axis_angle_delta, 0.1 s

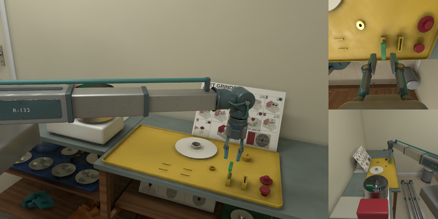R 880 276 127, 0 1 -100, 98 -20 0, 32. Base. Camera 722 -640 654, -11 92 -37, 99 14 5

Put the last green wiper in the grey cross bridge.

position: 0.1 0.0 -0.7; rotation: -0.91 -0.42 0.00 0.5
